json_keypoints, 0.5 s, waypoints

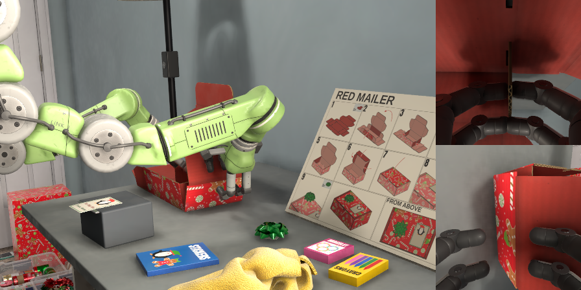R 558 -115 834, 3 71 -71, 3 71 71, 40, tips 18 -28 131, 18 28 131, -18 27 130, -18 -27 131. L 617 150 813, 69 -3 -73, 5 100 0, 0, tips 21 8 130, 18 -6 132, -18 -6 129, -18 4 129. Base. Camera -95 -1250 1169, 49 85 -19, 86 -50 -5
{"right": {"points": [554.5, -200.1, 918.7, 557.0, -136.6, 812.6, 558.8, -94.2, 854.9], "thumb": [18.4, -28.2, 130.7], "index": [18.4, 27.7, 130.6], "middle": [-18.4, 27.4, 130.5], "ring": [-18.4, -27.5, 130.7]}, "left": {"points": [535.2, 153.8, 900.2, 617.9, 160.3, 812.9, 617.0, 140.3, 812.9], "thumb": [20.5, 8.0, 130.4], "index": [18.4, -5.9, 131.5], "middle": [-18.4, -5.8, 128.9], "ring": [-18.4, 4.3, 128.6]}, "base": [0.0, 0.0, 0.000]}

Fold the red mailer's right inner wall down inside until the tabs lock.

{"right": {"points": [557.6, -149.8, 920.2, 560.4, -86.7, 813.8, 562.0, -43.9, 856.3], "thumb": [18.4, -28.1, 130.6], "index": [18.4, 28.3, 130.3], "middle": [-18.4, 27.4, 130.3], "ring": [-18.4, -27.7, 130.8]}, "left": {"points": [534.8, 155.0, 892.3, 615.4, 161.9, 803.1, 614.5, 141.9, 803.0], "thumb": [18.4, -12.6, 111.9], "index": [18.4, 22.8, 104.4], "middle": [-18.4, 22.6, 105.7], "ring": [-18.4, -23.8, 105.5]}, "base": [0.1, 0.0, 0.000]}
